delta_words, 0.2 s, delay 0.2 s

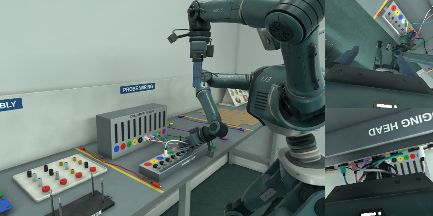R 98 393 979, -64 54 54, -65 -1 -76, 13. L 114 72 722, 0 100 0, 20 0 98, 110. Base. Camera 450, 0 22 98, 100 -1 0

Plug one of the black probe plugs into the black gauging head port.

R right 1 tipnear 1 tipright 2 open 14 L left 2 tipaway 0 B500500500
